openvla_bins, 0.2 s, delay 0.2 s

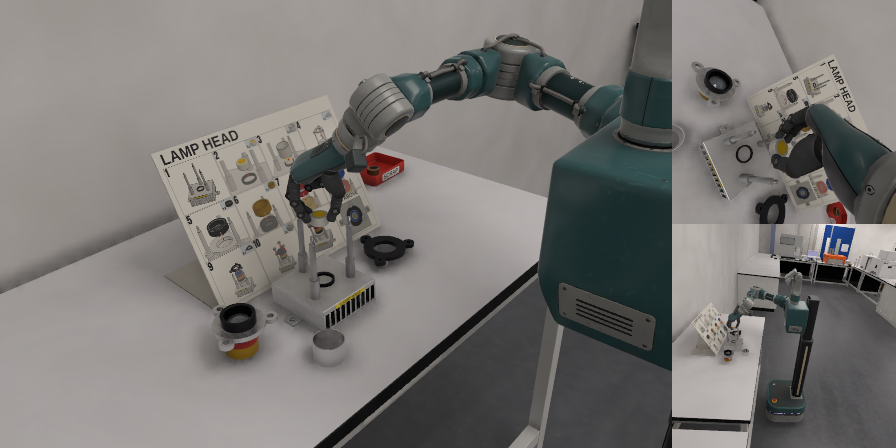R -30 -18 997, 6 76 64, -98 -9 20, 24, tips 15 25 124, 24 63 126, 6 66 126, -10 43 56, -22 42 51. Base. Camera 643, -4 -88 -48

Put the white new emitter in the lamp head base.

128 149 140 128 128 128 24 128 128 128 128 128 128 128 128 128 128 128 128 128 128 128 128 128 128
